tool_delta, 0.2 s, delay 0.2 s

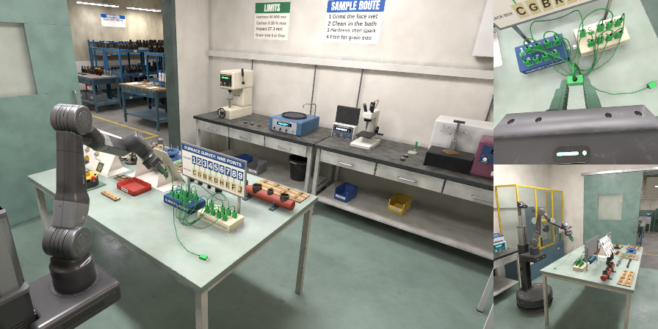R -390 636 1478, 44 82 36, 64 -1 -77, 24. Base. Camera 948, 1 36 93, 100 -4 0

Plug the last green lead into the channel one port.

R534411568509500487476
